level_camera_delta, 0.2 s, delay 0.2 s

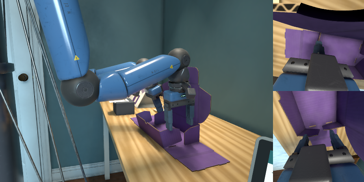R 152 218 627, 7 99 8, 93 -10 35, 74. L 113 231 870, 35 93 13, 34 0 -94, 0. Base. Camera 309, 0 16 99, 100 0 0

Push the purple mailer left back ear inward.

R517508506499500502499 L500510500499500502500 B500500500
